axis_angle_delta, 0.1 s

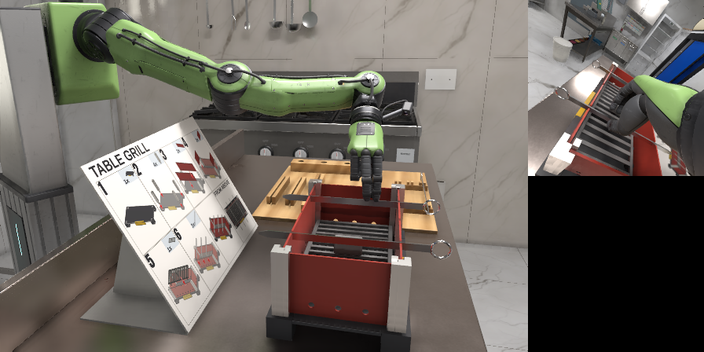R 263 -781 1020, -12 -13 -98, -84 -51 18, 21, tips 15 29 124, 23 65 125, 6 65 125, -10 40 66. Base. Camera -454 -1249 1318, 65 70 -30, 73 -69 -2

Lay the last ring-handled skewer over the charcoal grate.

position: 0.0 0.1 1.2; rotation: 0.08 -0.74 0.67 0.1; gripper: 2.1; thumb: 0.0 0.0 0.0; index: 0.0 0.0 0.0; middle: 0.0 -0.1 0.1; ring: 0.0 0.0 0.0
base: 0.0 0.0 0.0
